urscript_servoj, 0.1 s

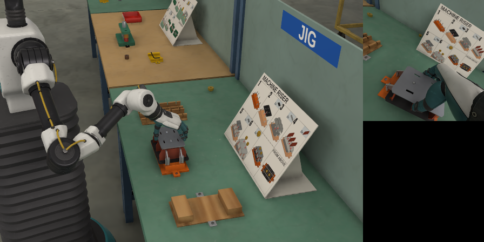R joints -3 50 128 36 -74 44, 436 -338 92, 5 18 -98, 98 -19 1, 82, tips 15 -2 125, 21 97 127, 3 93 126, -12 94 121, -27 94 107. Torso joints 354. Base. Camera -127 -1619 960, 37 78 -50, 90 -43 1
servoj([-0.0459, 0.8687, 2.2306, 0.6367, -1.2957, 0.7629])
rq_move(36)
set_thumb([0.015, -0.002, 0.125])
set_index([0.021, 0.097, 0.127])
set_middle([0.003, 0.093, 0.126])
set_ring([-0.012, 0.094, 0.121])
set_little([-0.027, 0.094, 0.107])
set_torso([0.354])
set_base([0.000, 0.000, 0.0000])

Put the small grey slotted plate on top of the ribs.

servoj([-0.0552, 0.8774, 2.2275, 0.6376, -1.2781, 0.7685])
rq_move(76)
set_thumb([0.015, 0.037, 0.122])
set_index([0.020, 0.084, 0.129])
set_middle([0.004, 0.083, 0.125])
set_ring([-0.013, 0.089, 0.122])
set_little([-0.028, 0.095, 0.107])
set_base([0.000, 0.000, 0.0001])
